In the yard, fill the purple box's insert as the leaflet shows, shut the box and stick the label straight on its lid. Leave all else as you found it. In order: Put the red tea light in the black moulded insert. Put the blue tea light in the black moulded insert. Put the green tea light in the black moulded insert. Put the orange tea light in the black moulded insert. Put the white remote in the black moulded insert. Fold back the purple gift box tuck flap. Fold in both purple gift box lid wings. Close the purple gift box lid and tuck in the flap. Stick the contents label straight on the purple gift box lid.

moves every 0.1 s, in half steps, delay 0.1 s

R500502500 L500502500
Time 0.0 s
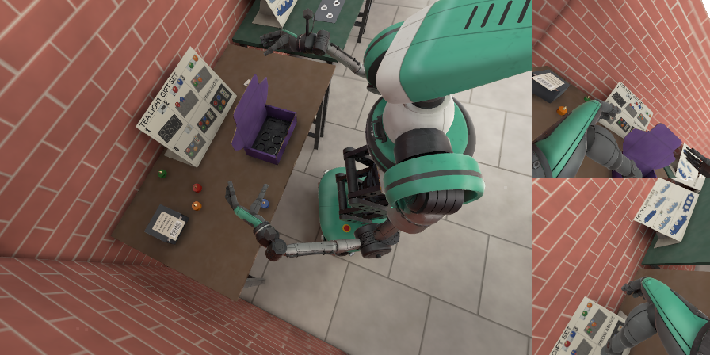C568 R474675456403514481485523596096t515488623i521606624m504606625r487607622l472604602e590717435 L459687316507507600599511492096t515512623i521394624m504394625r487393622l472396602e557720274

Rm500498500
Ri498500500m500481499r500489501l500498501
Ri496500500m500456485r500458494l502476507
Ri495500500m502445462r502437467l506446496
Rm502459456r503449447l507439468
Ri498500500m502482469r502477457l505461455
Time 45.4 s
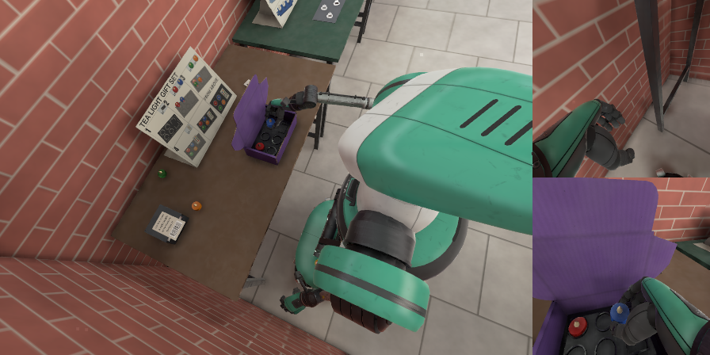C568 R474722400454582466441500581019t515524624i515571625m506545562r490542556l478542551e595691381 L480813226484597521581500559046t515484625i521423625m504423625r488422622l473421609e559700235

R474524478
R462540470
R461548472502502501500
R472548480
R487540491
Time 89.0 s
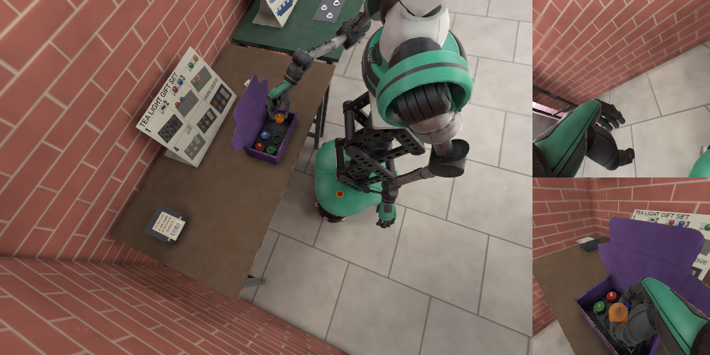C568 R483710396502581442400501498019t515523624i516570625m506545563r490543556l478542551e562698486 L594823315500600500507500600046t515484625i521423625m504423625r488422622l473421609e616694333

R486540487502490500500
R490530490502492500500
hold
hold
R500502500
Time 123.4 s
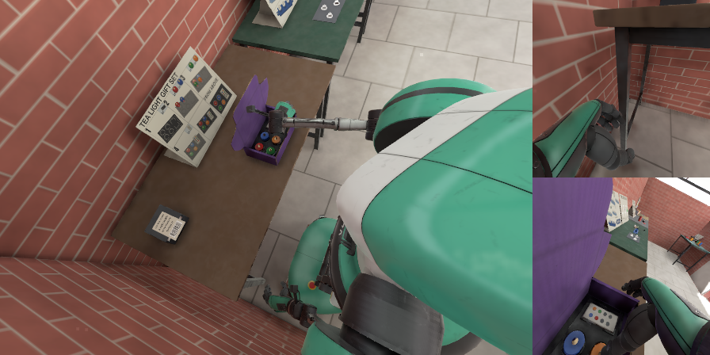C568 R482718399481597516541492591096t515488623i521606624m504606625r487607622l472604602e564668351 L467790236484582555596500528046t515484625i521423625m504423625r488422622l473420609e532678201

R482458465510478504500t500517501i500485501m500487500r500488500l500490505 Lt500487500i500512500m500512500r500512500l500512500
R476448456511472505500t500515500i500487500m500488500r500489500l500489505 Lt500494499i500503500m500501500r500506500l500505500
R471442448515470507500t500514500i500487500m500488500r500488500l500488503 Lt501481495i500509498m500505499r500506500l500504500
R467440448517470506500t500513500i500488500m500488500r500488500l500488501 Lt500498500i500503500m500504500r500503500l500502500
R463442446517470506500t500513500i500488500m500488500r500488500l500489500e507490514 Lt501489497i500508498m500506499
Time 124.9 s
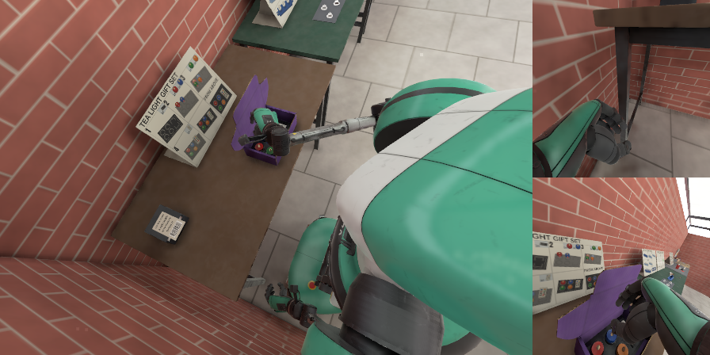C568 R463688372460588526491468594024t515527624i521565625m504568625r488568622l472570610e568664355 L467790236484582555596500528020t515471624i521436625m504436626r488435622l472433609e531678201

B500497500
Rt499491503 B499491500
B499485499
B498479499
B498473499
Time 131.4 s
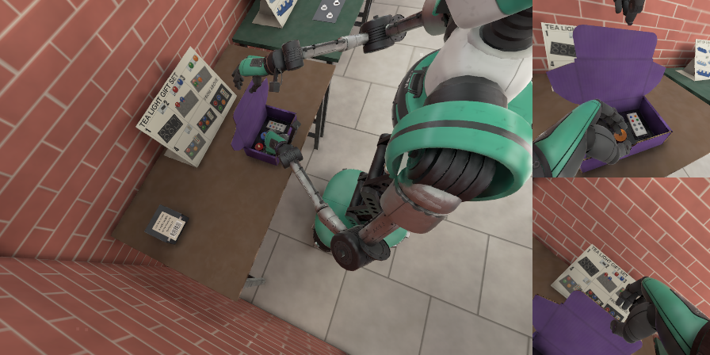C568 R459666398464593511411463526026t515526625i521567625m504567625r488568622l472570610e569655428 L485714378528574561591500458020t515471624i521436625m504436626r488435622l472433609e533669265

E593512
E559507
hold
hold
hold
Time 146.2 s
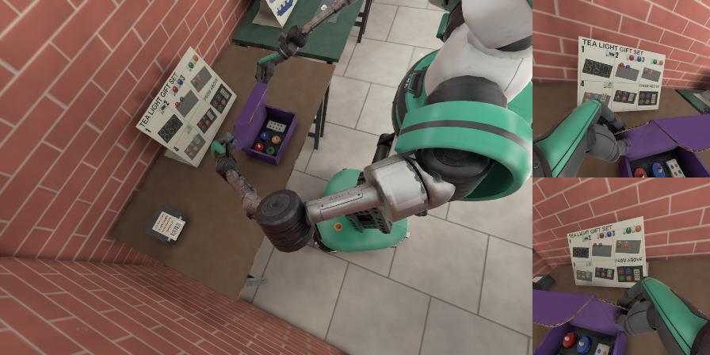C568 R468701432472564429410507542000t515539624i521552625m504553624r487552622l472550609e575625453 L439701366532564570593493464002t515466624i521450625m504449625r488449622l472447610e492623273

Lt502482493i499510496m500502498r500503498
Lr501504498
R502502499500504500500 L502502499500496500500i499511496m500503499
R504502499502512499500 L504502499500488500500m500503499r501504498
R508500497502520499500 L508504499498480501500
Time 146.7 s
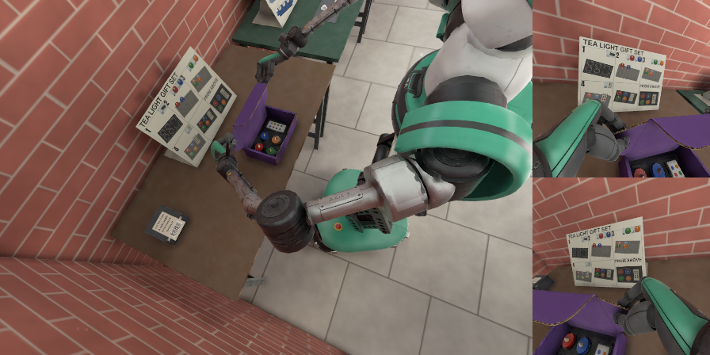C568 R468701432470565430411507544000t515539624i520552626m504553624r488552622l472549609e575625453 L439701366530564571594493466000t515463623i521451625m504449624r488450622l472451610e492623273

R509500495502528499500 L512504498498472501500t501483494
R511500494502534499500 L514504497498466501500
R511500494502538499500e525504510 L516504498497462499500
R510500492502538499500e527522505 L516504498497462499500
R510502492502538499500e526532501 L515506501498462501500e514526491
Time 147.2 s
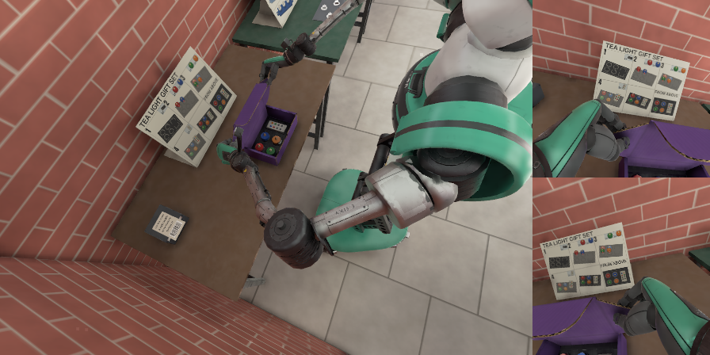C568 R469701431452566443427506568000t515539624i520551625m504553624r487553623l472549609e580624456 L441701366509566575600493494000t515464624i522451625m504449624r488449622l472451610e496628265

R509500490502538499500i500491496m500496498r501493497 L517504500496460501500
R510500488502538499500 L520506503498460501500
R508500486500538500500 L520506503497462499500
R507500485500536500500 L518506504497466499500
R505500485502530499500 L517506505498470501500
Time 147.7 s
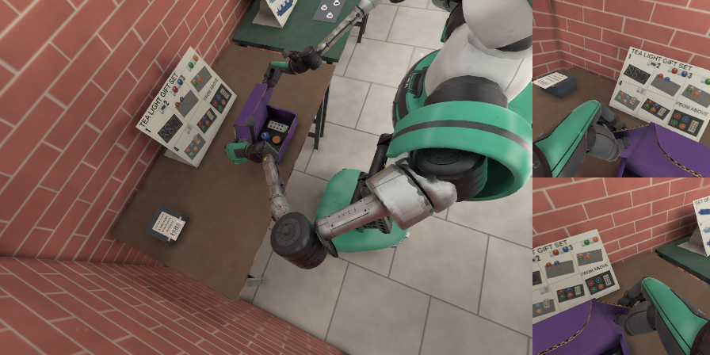C568 R472701429436568463454505589000t514539624i520551625m503553624r487554623l472549609e584631455 L444700365483568571596495528000t515464624i522452625m504449624r487448622l472451610e499634265

R502500489500522500500e495526487 L513506506500476500500
R502502493500514500500t503519493r501492496 L510506505500486500500
L506506504500494500500
R497500499498502501500
R497502499
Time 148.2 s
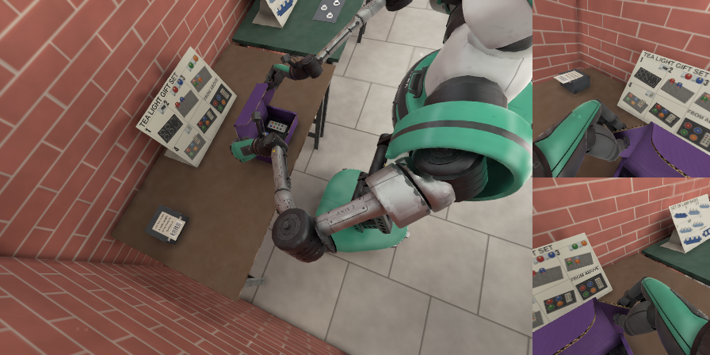C568 R473701428432569474467504594000t514539624i520551625m503553624r487553622l472549609e583636453 L445700365472568568591496542000t515464624i522452625m504449624r487448622l472451610e499637268

L501506504499500498500
hold
hold
R503500486500508500500 L514506514500496500500
R505498473500514500500t503516494i500493497r501494497e493522486 L526506525500492500500t502486495i499507497r501506497
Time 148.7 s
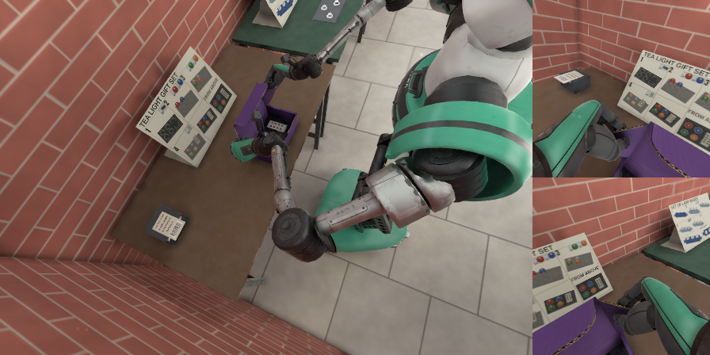C568 R473701428432568474468504595000t514539624i520552625m503553624r487553622l472549609e583636453 L445700365472568567590496543000t515464624i522451625m504449624r487448622l472451610e499637268

R503498463501514502500t503513495m501497499e492532479 L534506534502492499500t502489496
R501502457499510503500t502511496i500492497r501497499e490532478 L535508536t501491497i498508497r500502499e508530527
R507508455501504508500t501509496i500491497r501500500e501534478 L538516529505500507500t499492498m501500500r500498501e521542516
R515514454506498515500t499508497m500498499r500502501e515542477 L544522520507502514500t497493498m500499501e530548506
R521520454507496519500t498507498e525546476 L547528513507504514500t498492497i500512496e534550500
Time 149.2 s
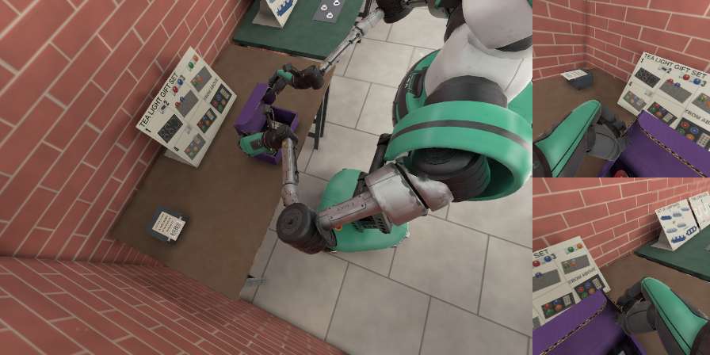C568 R474701422428567483478502598000t517541624i521558627m504554625r488548620l472549609e582643448 L451700370465567566588498548000t518463624i521445627m504450624r488453620l472451610e501643272

R522526456504494518500t499508497e528548477 L548534510509506514500e537550497
R521528458503494514500m500495498e530544476 L544538509509506512500e538546494
R516530462502492512500t499508497e528538477 L538538510507506508500t498493498e535540498
R505524468e515524484 L526532512e523524500
Li497518495
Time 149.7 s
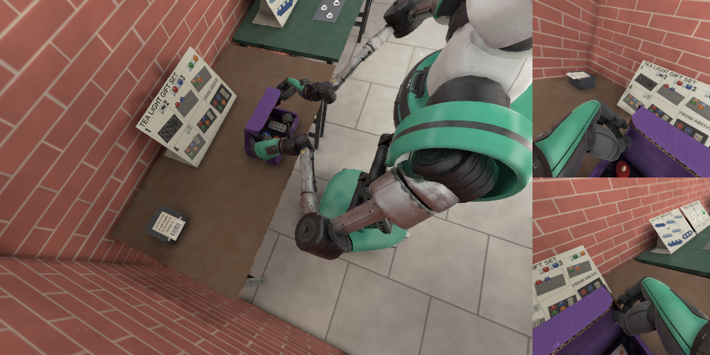C568 R482705416418556489480491598004t517541623i522564628m503558627r488550621l472549609e590654443 L461704368455556569586508550006t518464624i524438628m504448625r488451621l472451610e510654270

Rt499507498
hold
L503516514
hold
hold
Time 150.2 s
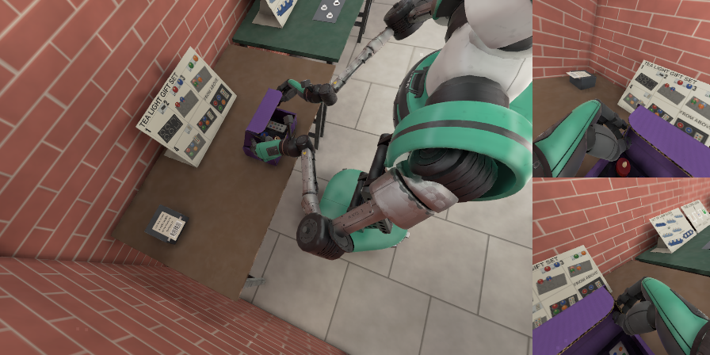C568 R482705415418556488480491598006t517540624i522565628m503557626r488550621l472549609e591655442 L461705368455556569586508550007t518465624i523438628m504448625r488451621l472451610e511655270

R502518493e513506500 L513518529499510496500e508512510
R511524500496490499500e529512498 L518522543499514498500e519524517
R515532499497490503500e536518493 L525528546502516499500e526530518
R516536490499492504500e532522484 L530532540503514501500e531532516
R518542485500492506500e530528476 L534538530505512502500e538532510
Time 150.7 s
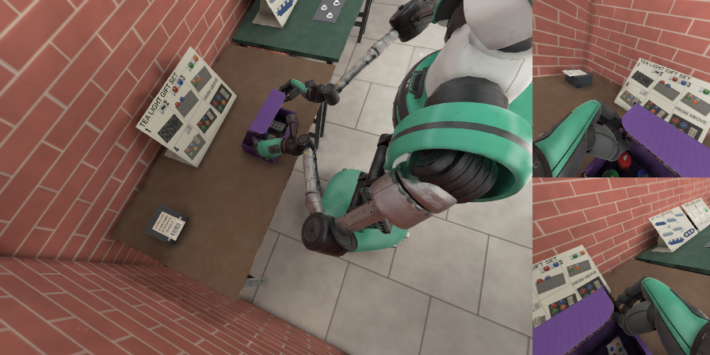C568 R485708417417554487478490597007t516539624i522565628m503558627r488550621l472549609e596657442 L464708372456555571588510547010t518467625i522434629m504449624r488451621l472451610e515659272

R517542481500492506500e528530473 L534542517507510506500e540532505
R514542480500494506500e525528470 L531542508505510509500e540528500
R511538483502494506500e519524472 L525538506505510507500e538524499
R506528487m501496499e513514483 L519526506503508503500e523514500
L512514509
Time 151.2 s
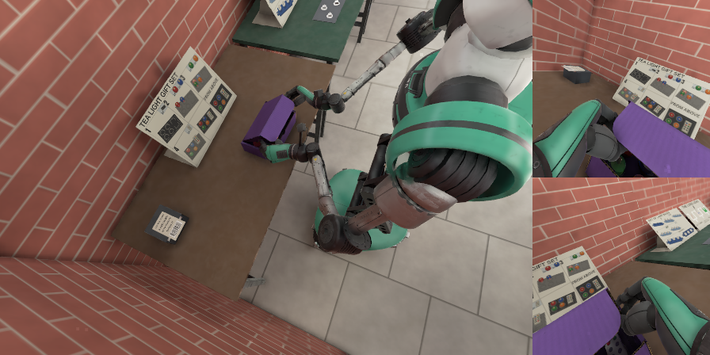C568 R490715416413548488479486597007t517539624i522565629m503556626r488550621l472549609e603664435 L469716373454549574588514545010t518468625i522436629m504450624r488451621l476451609e525667273

hold
Li499505498m500501500l496496500
Li499504498l497496500
Lt500494498
L499504503i500504498m500501500
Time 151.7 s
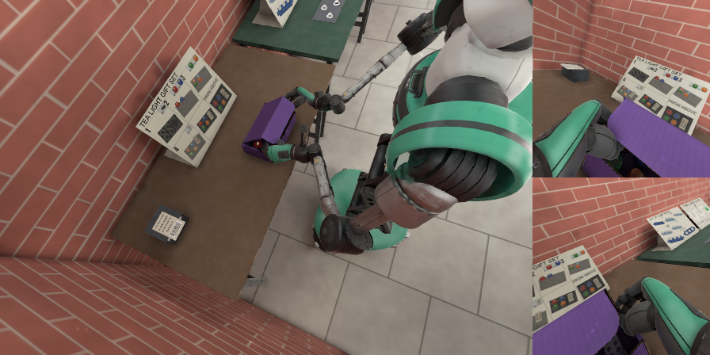C568 R490716415413548487478486596005t517539624i522563628m504556626r488550621l472549609e604665434 L470717373456549575589514543000t515461623i520451625m504450624r488451621l476449609e526668272

L497504491e509502490
L494504479e518504479
L493504469t501493498e514498474
Rt500510497i498485496 L493504464e506494470
Ri499487496m500497498 L493500458m500501500e510492464
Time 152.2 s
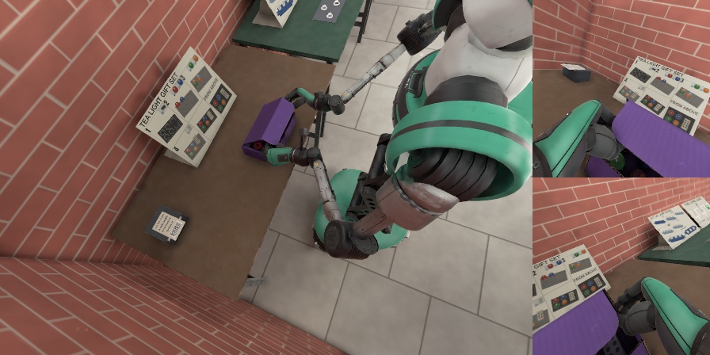C568 R489716414414548486477487596004t519538625i522559627m504553625r488550621l472549609e604665434 L470717369457549576590513543000t514461623i521453625m504451624r488451621l478451608e529668269

L493500451e518494462
Rt495514495i500493497 L494500462
R501502502500500500500i499496499 L499504509500500500500e495500508
Ri500499500 Lt501492498
Rt494515495
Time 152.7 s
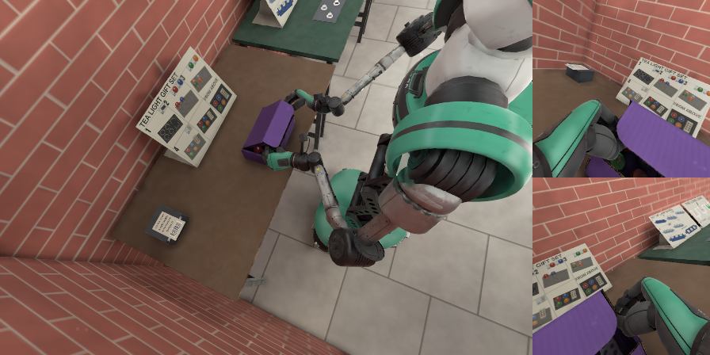C568 R489716412414548486477487596002t520536625i521554626m504551624r488550621l472549609e603666433 L470716367457547577589512543000t514461623i521452625m504452624r488451621l478451607e531668265

hold
Li500502499
L499502496497502503500t501498499i500499500m500499500r499499500
R502504499 L499500498495504508500
R499504496e507508491 L499498498491508512500t500499499
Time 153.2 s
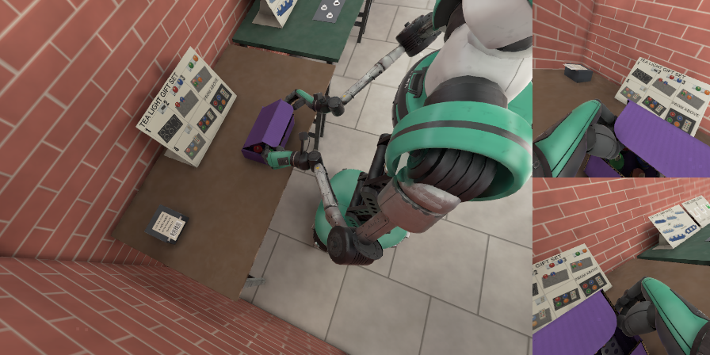C568 R489716412414548486477487596002t520536625i521554626m504551624r488550621l472549609e603666433 L471716367457548577590513542000t515461624i521452625m504451624r488450621l477451608e530668266

R497504492e510512488 L499494498489510517500i501499500
R500504494e509508490 L502492499490512519500
L502494499491510516500
R501504497 L500496500492508514500i500499500
hold
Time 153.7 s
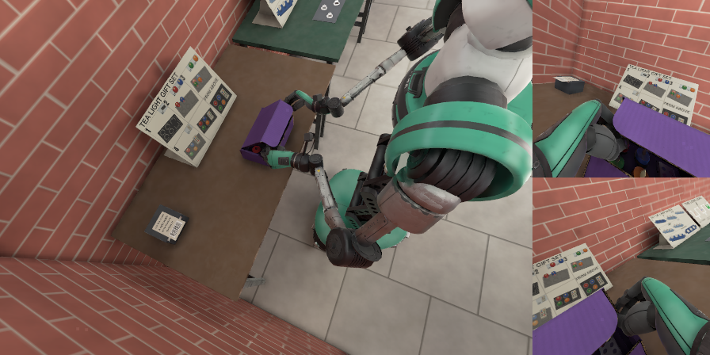C568 R488716411414549486477487597001t520537625i521555627m504551624r488550621l472549609e604668431 L471714367457548576590527534000t514462623i521452625m504451625r487450621l475450608e529667264

Rt493512496 L498500501
hold
hold
L500502500
L499502496
L500502494
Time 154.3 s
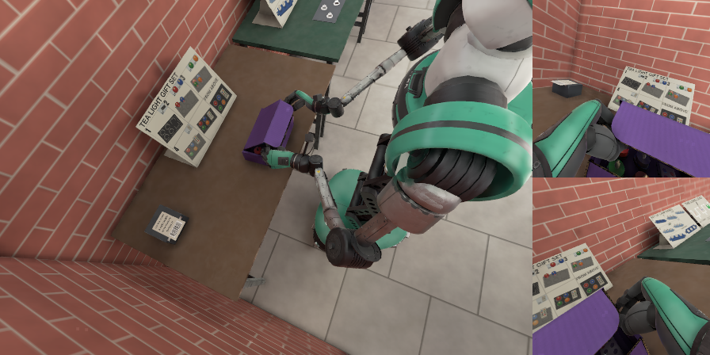C568 R488716411414548486477487596000t520538624i522556627m504551624r488550621l472549609e604668431 L471714367457548576590530532000t514463623i521453624m504451625r487450621l473447609e529666264

L498502490
L498500488
L498500488
L498502490
L498502490
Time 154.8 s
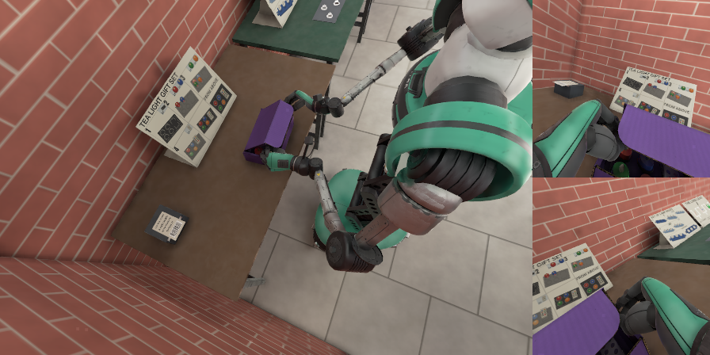C568 R488716411414548486477487596000t519539624i522556627m504551624r488550621l472549609e604668431 L471714364457548576590530532000t514463623i521453624m504451625r487450621l473447609e529665262

L498500490
L498500490
L500502487
L500502487
L498502490
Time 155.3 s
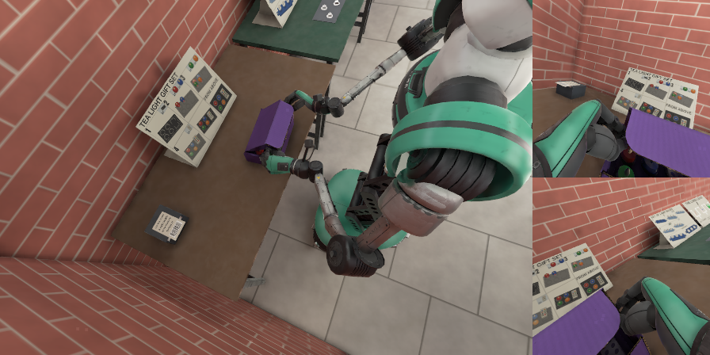C568 R488716411414548486477487596000t519539624i522556627m504551624r488550621l472549609e604668431 L471713361457548576590530532000t514463623i521453624m504451625r487450621l473447609e529664259

L498500490
L499500492
L500502494
L498502494t501494499i500499500m500501500
L499502496t501496499
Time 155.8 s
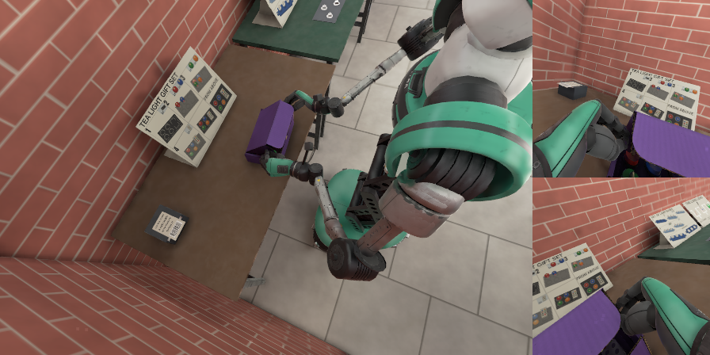C568 R488716411414548486477487596000t519539624i522556627m504551624r488550621l472549609e604668431 L470713358457548576590530532000t514462623i521453625m504451625r487450621l473447609e529663257

hold
Lt502495499i500500499
Lt502494499
L501502496i500498501m500499500r500499500l499499500
L503498478t502502500i500491502m500492501r500492501l498493501
L503490461t501513501i501483502m500483502r500485501l499484501
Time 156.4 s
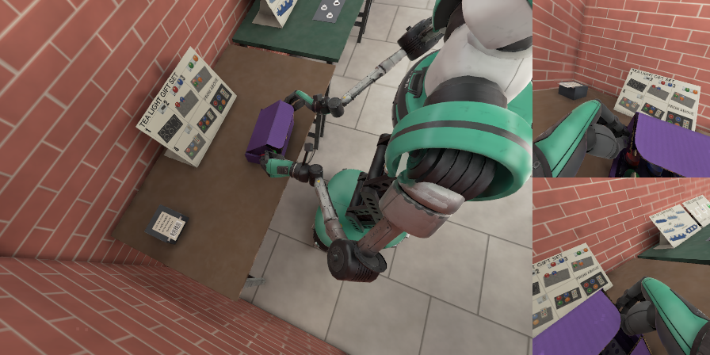C568 R488716411414548486477487596000t519539624i522556627m504551624r488550621l472549609e604668431 L470713357457548576590530532000t514460624i521451625m504450625r487449621l472447609e529663256

L505480449497502499500t501519501i501478500m500481501r500482501l500481500e493462451
L506470453491504499500i500482499m500487500r501488500l501489499e488452449
R500502500 L506454475480510497500m500490499r500490500l501492499
L504444501471514496500t500503500
L504442518466514495500l500496500
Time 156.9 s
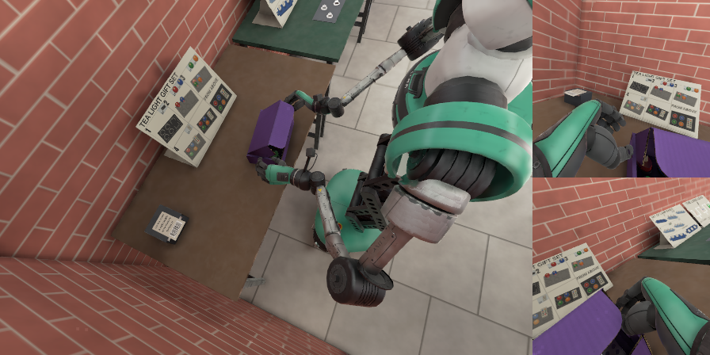C568 R488716411414548485476487596000t518539624i522556627m504551624r488550621l472549609e604667431 L472704347461557573592532524036t515479624i521428626m504429625r488428622l472427609e527653245

L507446525464514494500
L507448530464514494500
L507454536463514497500
L508460546463514497500
L509466559464516496500e456508554
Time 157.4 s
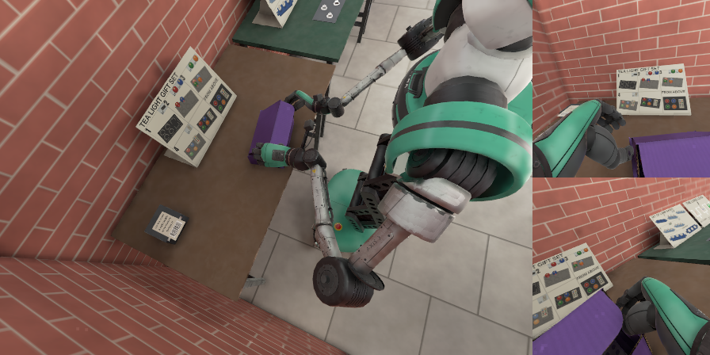C568 R488716411414548485476487596000t518539624i522556627m504552624r488550621l472549609e604667431 L474691354472580554595532502038t515480625i521427626m504426625r487426622l472424609e520646245

L508476574464518496500e451516575
L505486583466518493500e453518592
L504496581467520491500
L503500571468520488500
L502504557469518486500
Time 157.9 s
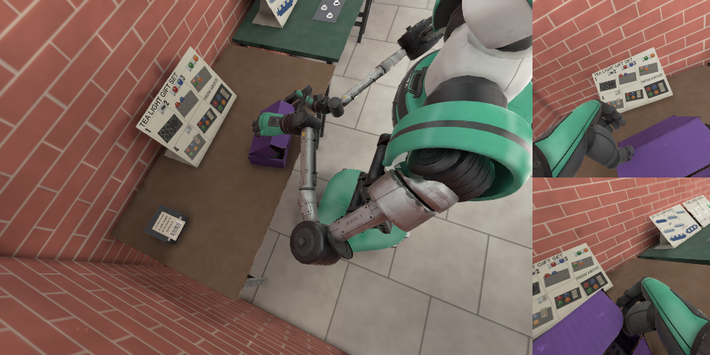C568 R488716411414548485476487596000t518539624i522556627m504552624r488550621l472549609e604667431 L476687371483593532595524480038t515480625i521427626m504426625r487426622l472424609e508650265

L500504547469518486500
L498506541470516488500
L499508537472514489500
L498506530480510492500
L499504522487508494500
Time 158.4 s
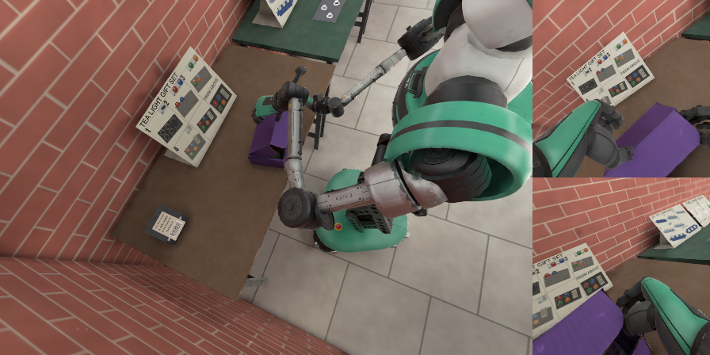C568 R488716411414548485476487596000t518540624i522556627m504552624r488550621l472549609e604667431 L477689382498600506592504461038t515480625i521427626m504426625r487426622l472424609e502648285

L500502511493504498500
L501502502
hold
hold
hold
L509516497500496500500
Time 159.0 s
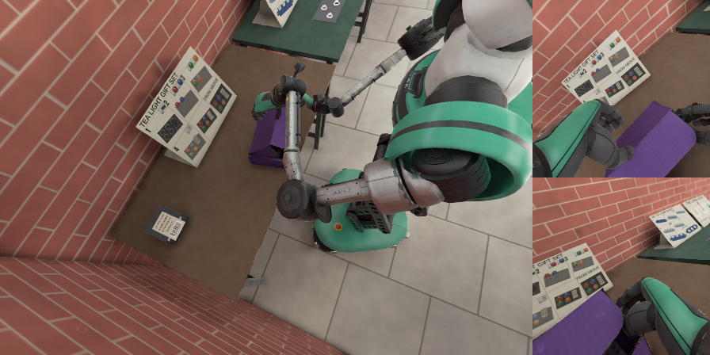C568 R488716411414548485476487596000t518540624i522556627m504552624r488550621l472549609e605667431 L477689385500600500591500458038t515480625i521427626m504426625r487426622l472424609e501647290

L519532495500492500500
L525544493500490500500e511516500
L523546494500490500500e511514500
L516544496
Rm500498499 L508534499
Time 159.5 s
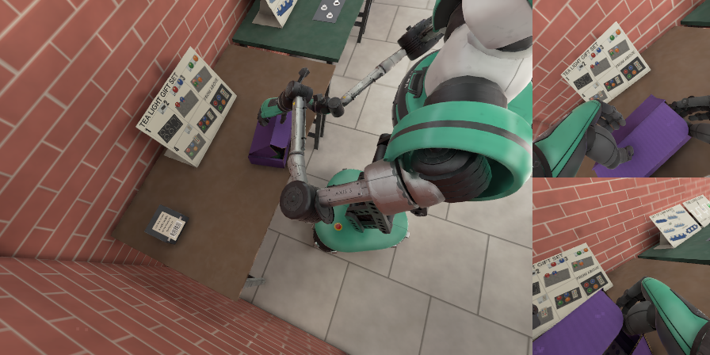C568 R488716411414548485476487596000t518540624i522556627m504552624r488550621l472549609e604667431 L481697384500600500593500464038t515480625i521427626m504426625r487426622l472424609e503650289

L502520499500498500500
L502510499
L500506500500500500500
L500506500i500499499
Rt497508497i499496498m500499499
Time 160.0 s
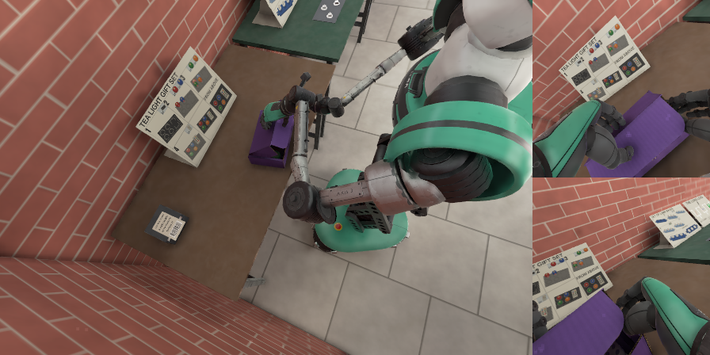C568 R488716411414549485476487596000t518539624i522556627m504551624r488550621l472549609e604667431 L482701384500600500594500465039t515480625i521427626m504426625r487426622l472424609e504652290

Rt499503499i500499500m500499500
Rt500499500i500501500m500501500l500501500
Rt500499500i500501500m500502500r500502500l500502500
Rt500498500i500502500m500503500r500503500l500503500
Rt500498500i500503500m500503500r500504500l500503500 Li500501501
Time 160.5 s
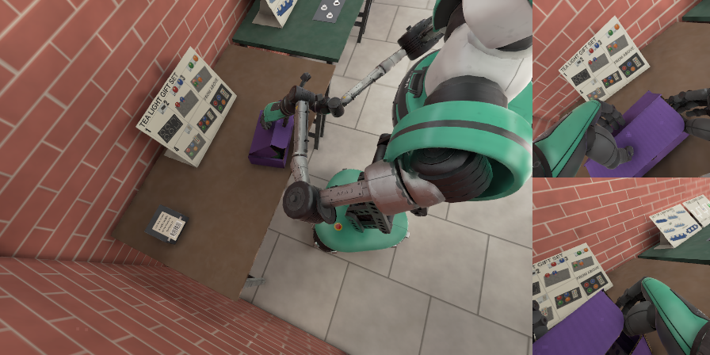C568 R488716411414548485476487596002t518538624i521558627m504553624r488551621l473550609e604667431 L482701384500600500594500465039t515480624i521426625m504426625r487426622l472424609e504652290

Rt499494500i500507500m500506501r500508500l500506500
Rt498487500i500510499m500512501r500509500l499514500
Rt498480499i500513499m500515501r500513501l499520500
Rt498480499i500509499m500513501r500511501l500516500
Rt498485498r500511501l501510500
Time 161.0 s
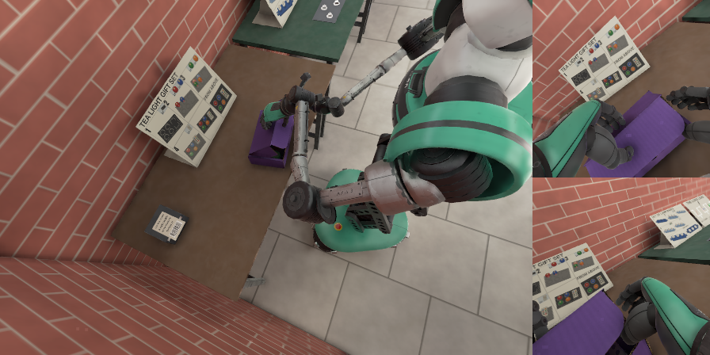C568 R488716411414548485476487596026t516526624i521568626m504565625r488562621l472565609e604667431 L482701384500600500594500465039t515480625i521427626m504426625r487426622l472424609e504652290

Rt499497500i500501500
Rt500506501
Rt501508502 Lt501499500
Rt501506501
hold
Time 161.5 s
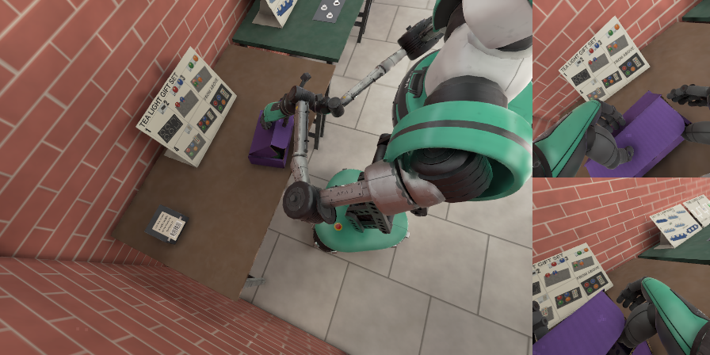C568 R488716411414548485476487596038t515519625i521573626m504572625r488572622l473575609e604667431 L482701384500600500594500465039t515480625i521427626m504426625r487426622l472424609e504652290

Rt500502500 Lt501498499
R499502498t500502500 Li500501499
R501504496e507508489
R502504493e512512485 Lt500499500
R506504493e512510487
R517500494
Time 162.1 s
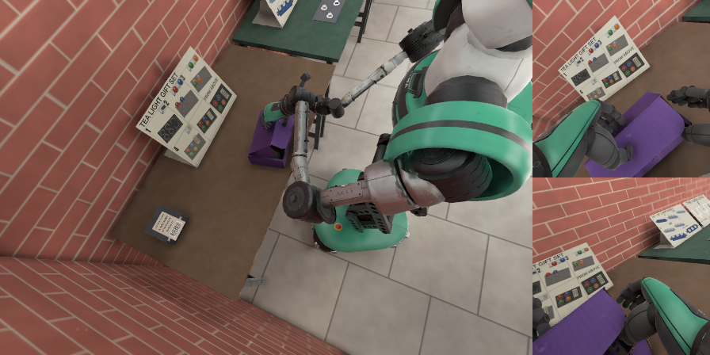C568 R489717410414548485476487596035t515522625i521573626m504572625r488573622l473575609e606669429 L482702384500600500594500465038t515479624i521427625m504426625r487426622l472424609e504652290

R532500495t500499500 Lt500497500m500501500r500504499l500505500
R543498495 Lt500494499i500502500m500502499r500505499
R547496500
R547490523 Lt500494499i500503500l500502500
R543486548 Lm500502500r500501500
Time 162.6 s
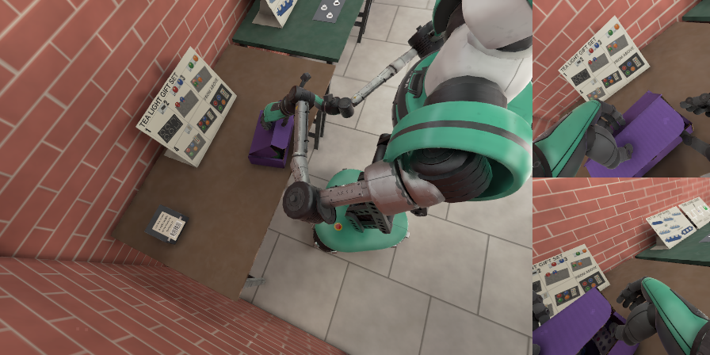C568 R498715409414549485476487596036t515521625i521573626m504572625r488573622l473575609e613668430 L482701383500600500594500465034t515476623i521427625m504427625r487431621l472429609e504652290

R537484561 Lt500498500l500501500
R533484562e541466532 Lt500500501i500502500m500501501r500501500
R526486552e542478515 L502510499502500506500t500501500i500501500
R518492536e533488503 L504514499505500513500t500501500
R509496518e518494498 L507520495508500521500t500501500i500499500
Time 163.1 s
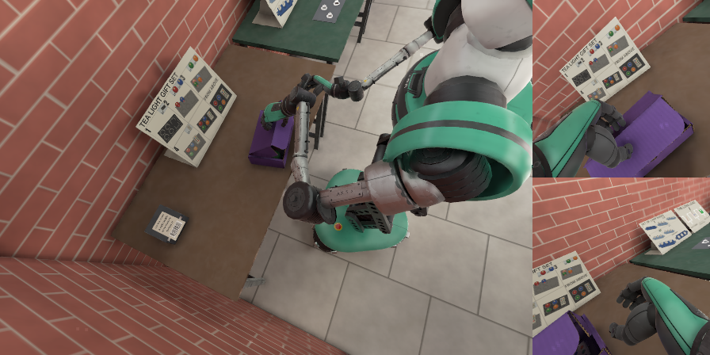C568 R507711424414549485476487596036t515521625i521573626m504572625r488573622l473575609e624660438 L482702384497600501594503465034t515477624i521428625m504428625r487432621l472430609e505652289

Re506498498 L505524496510500526500
L506528498511500530500t500501500
L506528498512500534500t499503501m500498500r500494500l500494500
L508528497512500534500
L506526498512500534500
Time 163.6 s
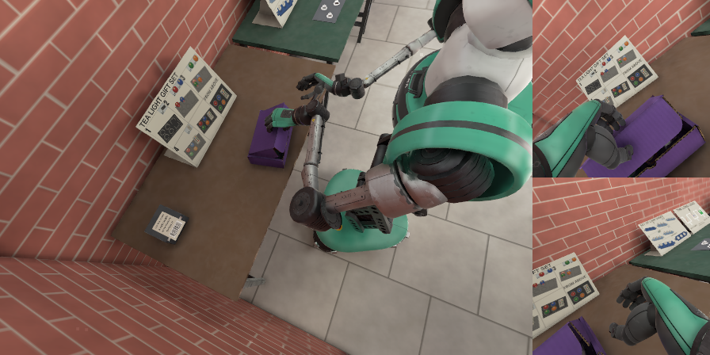C568 R508710426414548485476487596036t515521625i521573626m504572625r488573622l473575609e626659438 L483707383472595510590530467037t515479624i521427625m504428626r487429621l472427610e508656287

L508528497512500534500t500501500e518518502
L509532497512500534500e517518506
R500502500 L514536497512500532500
L514538497510500528500t500499500
L512536498508500523500
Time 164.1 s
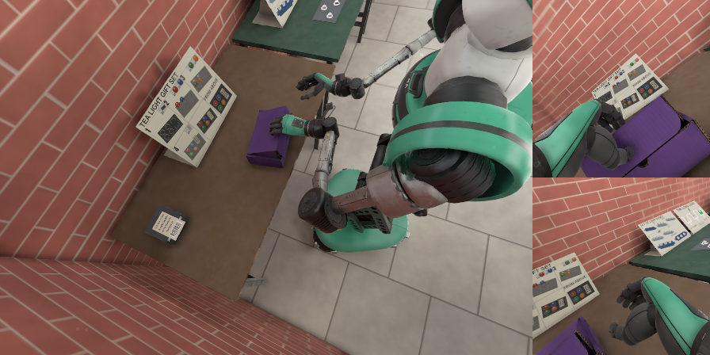C568 R508710425414548485476487596036t515521625i521573626m504572625r488573622l473575609e626659438 L485714383446582520577557472040t515481625i521426625m504426626r487426621l473424609e513661287

L512534498506500515500
L508530497i500505500m501504499
L504526499498502501500t500499500i500509500m501507499
Li500511500m501509499r501504500
Li500513499m501511498r501505500
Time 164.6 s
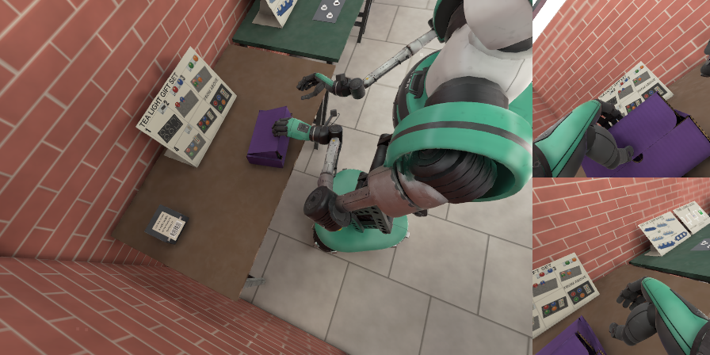C568 R508710425414548485476487596036t515521625i521573626m504572625r488573622l473575609e626659438 L486716383438575523570567474046t515480624i521418626m504419626r487422622l473424609e517664289

L500522500499500496500t500499500i500515499m501512498r501506500
Li501516498m501513497r500507500
Li501517498m501514497
R497504503 Lt500497500i500518498m501515497r500507499
Li500519497m501515496r501507499
Li500519497m501516496r501507499
Lt500495499i500520496
Lt500494499m500517495r500507499
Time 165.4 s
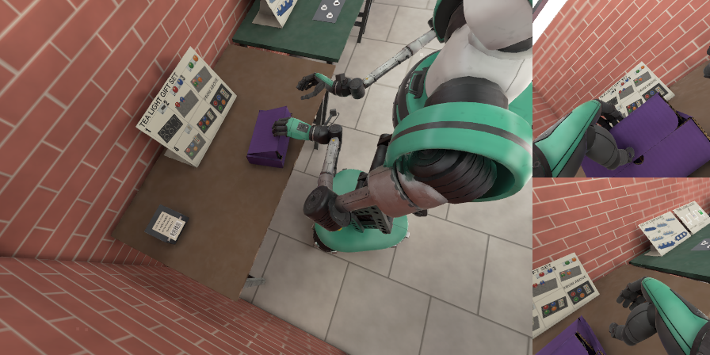C568 R508710426414548485476487596036t515521625i521573626m504572625r488573622l473575609e626659438 L486715383437574523570567475046t515483625i522422626m504423626r488425622l473424609e517664289

Lt500493499i499521495
L504520501i499521495m500517495
L502514499t500491499i499522495m501517495r500506498
L500510500t500490499m501517495
L498510501t500488499r500503499
R498502501 L496510501t500486499
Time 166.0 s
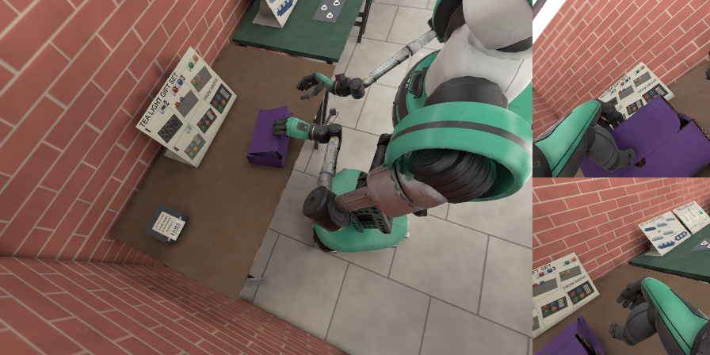C568 R508710426414548485476487596036t515521625i521573626m504572625r488573622l473575609e626659438 L486714383438575523570566475044t515486625i521427625m504428625r488430621l473424609e516664289

L497510499t500484499r500500501
L497510499t500482498m501512496r500498501
Lt500481497m500511496r500496501
Lt500480497i499515496m500510496
L502510499t500480497i499514497r500497500
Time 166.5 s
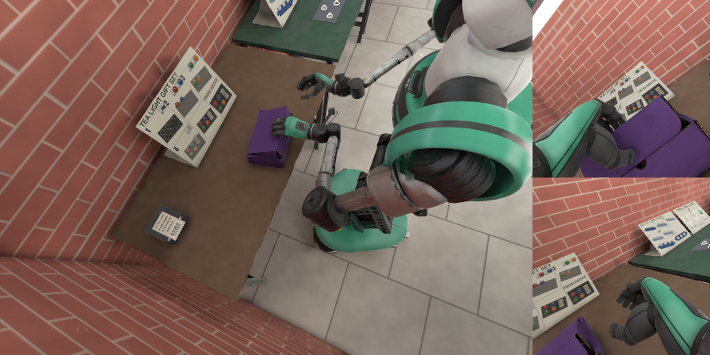C568 R508710426414548485476487596036t515521625i521573626m504572625r488573622l473575609e626659438 L485714383438575523571566474042t515486625i521429625m504430625r488430621l473424609e516664288

Lt500485497
Li500505499
Lt501491498i500504499m500502499
Lt501493498i500503499m500501499
Lt501492498m500499501r500502500l500502500
L501508497498500494500t500499499i500496500m501492502r500497500l500497500
